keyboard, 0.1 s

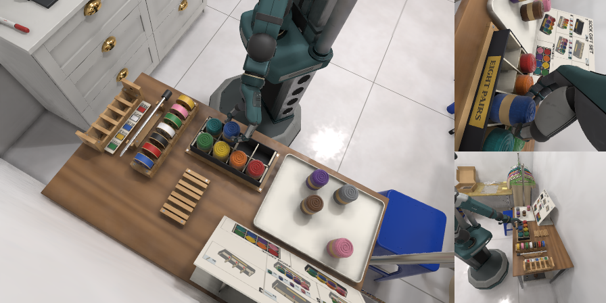R 68 732 373, -56 79 -25, 41 0 -91, 44, tips 15 16 124, 21 75 125, 4 74 125. Base. Camera 1632, 6 92 38, 100 -7 0

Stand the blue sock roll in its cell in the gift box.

> f8 x15
